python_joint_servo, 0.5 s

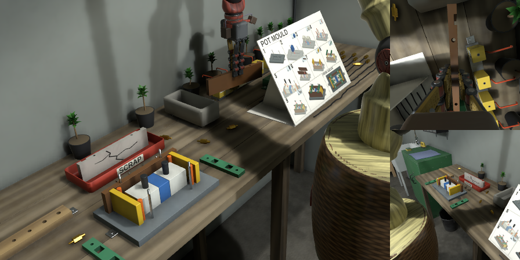R joints 45 39 23 67 0 52 -100, 534 -508 122, 0 0 -100, 81 -58 0, 14. Torso joints 247. Camera 144 901 693, 32 -81 -49, -94 -33 -7
arm.servo_j([0.791, 0.675, 0.393, 1.162, 0.000, 0.901, -1.738])
arm.gripper.move(0.014)
torso.move(0.247)

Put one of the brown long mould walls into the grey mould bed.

arm.servo_j([0.732, 0.545, 0.369, 1.227, 0.000, 0.991, -1.728])
arm.gripper.move(0.000)
